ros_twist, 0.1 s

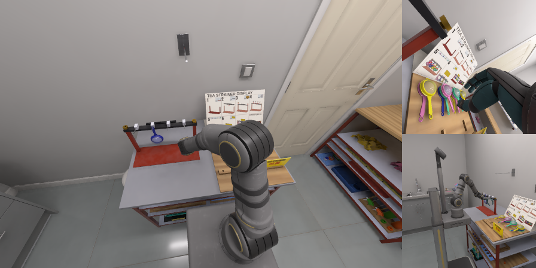R 482 20 1005, 21 -47 -86, 67 -56 48, 28, tips 13 19 104, 18 60 105, 4 60 105. Base. Head -8 47. Camera 18 148 1554, 68 -9 -73, -14 -99 0

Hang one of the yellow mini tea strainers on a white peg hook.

twist: {linear: {x: 0.069, y: -0.142, z: -0.034}, angular: {x: 0.83, y: 0.04, z: -1.09}}
gripper: {position: 0.028}
thumb: {thumb_x: 0.000, thumb_y: 0.000, thumb_z: 0.000}
index: {index_x: 0.000, index_y: 0.000, index_z: 0.000}
middle: {middle_x: 0.000, middle_y: 0.000, middle_z: 0.000}
cmd_vel: {linear: {x: 0.000, y: 0.000}, angular: {z: 0.00}}
head: {pan: 0.00, tilt: 0.00}
